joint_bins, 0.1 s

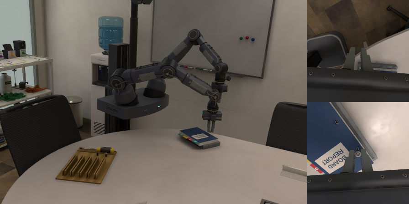R joints -24 79 4 50 -25 62 -93, 583 74 81, 0 0 -100, 74 67 0, 13. L joints 20 31 15 94 -34 57 -96, 485 306 200, 0 0 -100, 95 -30 0, 12. Torso joints 541. Base. Camera 1500 -1588 836, -61 73 -30, 76 65 5

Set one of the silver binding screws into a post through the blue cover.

128 129 128 128 128 127 128 22 128 128 128 128 128 128 128 28 128 128 128 128
